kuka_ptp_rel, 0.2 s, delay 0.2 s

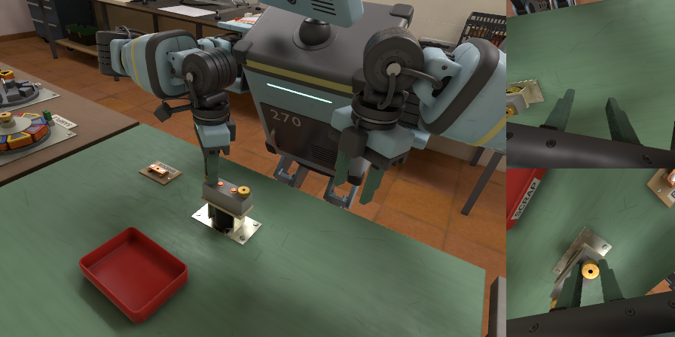R joints 129 22 -84 107 100 -96 -55, 441 -45 112, 1 1 -100, -63 -78 -2, 24. L joints 137 52 -78 120 112 -106 -129, 403 224 182, 0 0 -100, 37 93 0, 46. Torso joints 365. Base. Camera 855 302 502, -70 -42 -57, -55 83 6

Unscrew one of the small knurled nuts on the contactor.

R: PTP_REL {A1 -1.53, A2 -0.40, A3 1.75, A4 -0.31, A5 -0.61, A6 -1.64, A7 -23.49}
R: GRIP(16.5)
